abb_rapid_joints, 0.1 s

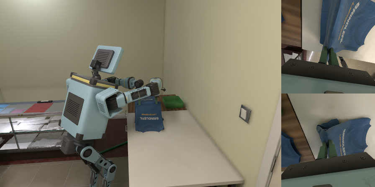R joints 123 27 -107 70 -81 81 82, 618 -205 177, 5 -4 -100, -65 -76 0, 8. L joints 110 -5 -85 71 86 -94 35, 488 -97 176, 0 -1 -100, -65 -76 1, 8. Torso joints 440. Base. Camera -659 -1242 875, 67 66 -34, 70 -72 -1
T_ROB_R: MoveAbsJ [123.3,26.6,-107.2,70.3,-80.6,81.4,82.2], vmax, fine, tool0;
T_ROB_R: g_MoveTo 8.0;
T_ROB_L: MoveAbsJ [110.3,-4.8,-84.8,71.0,86.0,-94.0,35.1], vmax, fine, tool0;
T_ROB_L: g_MoveTo 8.1;
Set_torso [439.6];
Set_base [0.0,0.0,0.0];

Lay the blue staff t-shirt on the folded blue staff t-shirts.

T_ROB_R: MoveAbsJ [123.3,26.3,-107.2,69.9,-80.6,81.5,82.1], vmax, fine, tool0;
T_ROB_L: MoveAbsJ [110.3,-4.8,-84.8,70.7,86.1,-94.0,34.9], vmax, fine, tool0;
T_ROB_L: g_MoveTo 8.0;
Set_base [23.9,28.4,0.0];
